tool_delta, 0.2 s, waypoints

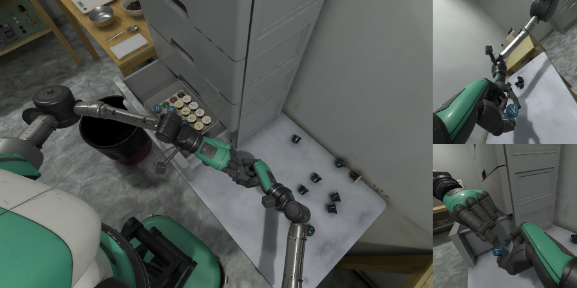R 44 724 245, -75 63 20, 9 -20 98, 12, tips 14 28 124, 16 66 125, 7 45 63, -10 43 56, -22 42 51. L 16 682 239, 40 92 1, -79 34 51, 32, tips 15 -14 124, 15 -79 125, 6 -43 74, -10 -40 66, -21 -39 59. Base. Camera 850, -2 90 43, 100 3 0

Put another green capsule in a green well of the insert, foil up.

R500500501500501501488t501510498i501491498m500500500r500500501l500500500 L500500502500500499500t500500500i500500500m500500500r500500500l500500500 B500500500
